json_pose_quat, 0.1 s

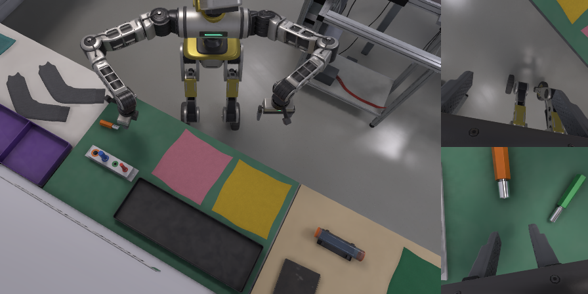R 421 -377 85, -4 -20 -98, -97 23 -1, 40. L 453 244 195, 0 0 -100, 0 -100 0, 110. Base. Camera 1050 -33 1382, -37 4 -93, 2 100 4
{"right": {"position": [0.421, -0.377, 0.085], "rotation": [0.077, 0.618, -0.779, 0.068], "gripper": 0.040}, "left": {"position": [0.453, 0.244, 0.195], "rotation": [0.001, 1.000, 0.001, 0.000], "gripper": 0.110}, "base": [0.000, 0.000, 0.000]}

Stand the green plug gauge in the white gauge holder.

{"right": {"position": [0.399, -0.381, 0.084], "rotation": [0.034, 0.573, -0.818, 0.028]}}
